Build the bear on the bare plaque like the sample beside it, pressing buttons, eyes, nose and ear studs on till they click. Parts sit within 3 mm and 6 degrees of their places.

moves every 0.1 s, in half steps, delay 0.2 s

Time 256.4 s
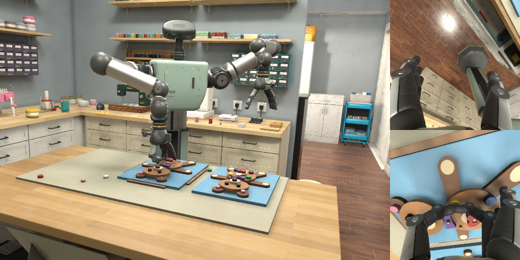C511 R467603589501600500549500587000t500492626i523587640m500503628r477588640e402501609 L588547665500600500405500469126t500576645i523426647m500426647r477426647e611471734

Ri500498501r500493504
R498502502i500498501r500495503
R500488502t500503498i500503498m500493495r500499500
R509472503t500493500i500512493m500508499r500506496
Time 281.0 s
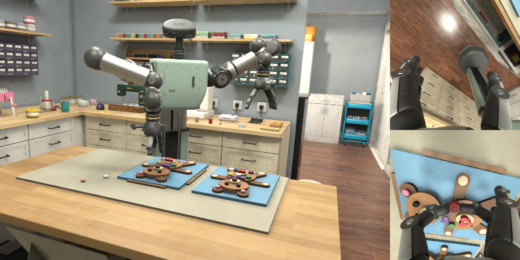C511 R462595590499600500510500600015t500482628i523582644m500515629r477582644e398496611 L588547665500600500405500469126t500576645i523426647m500426647r477426647e612470734

R582514530e581512485
R560522521
R534528511
R511528504
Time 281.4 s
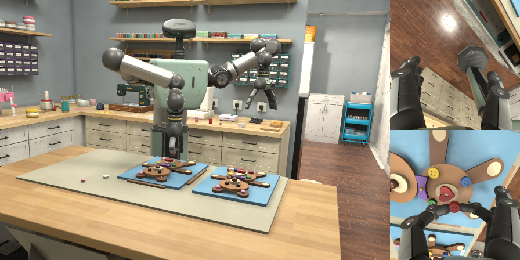C511 R484597597499600500511500599015t500482628i523582644m500515629r477582644e417496606 L588547665500600500405500469126t500576645i523426647m500426647r477426647e612470735

R498518502
hold
R496498501
hold
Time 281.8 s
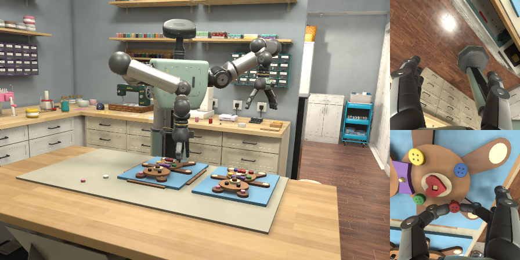C511 R489602599499600500511500599015t500482628i523582644m500515629r477582644e423500605 L588547665500600500405500469126t500576645i523426647m500426647r477426647e612470735

hold
hold
R496500501
R494500499
hold
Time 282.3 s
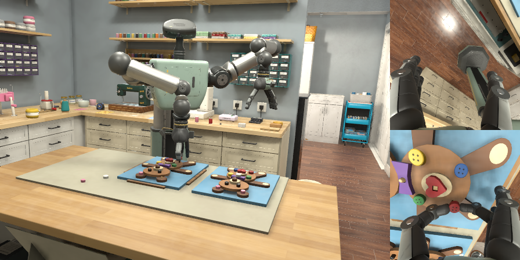C511 R489602598499600500511500599015t500482628i523582644m500515629r477582644e422500605 L588547665500600500405500469126t500576645i523426647m500426647r477426647e612470735

hold
hold
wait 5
R498500502500504500500
R498500502500510500500
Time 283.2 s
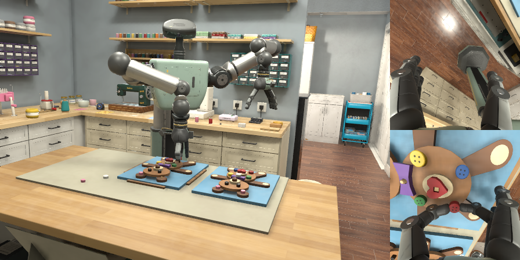C511 R489602598499600500511500599015t500482628i523582644m500515629r477582644e422500605 L588547665500600500405500469126t500576645i523426647m500426647r477426647e612470735

R498502500500512498500
R498504500
R498504502500502500500
R498504502
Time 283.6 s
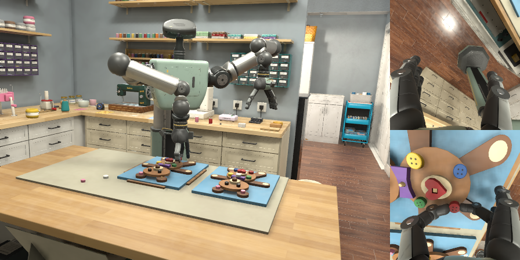C511 R489603598500600500518500598015t500482628i523582644m500515629r477582644e422501605 L588547665500600500405500469126t500576645i523426647m500426647r477426647e612470735

R498506502
R498506502
R498504500
hold
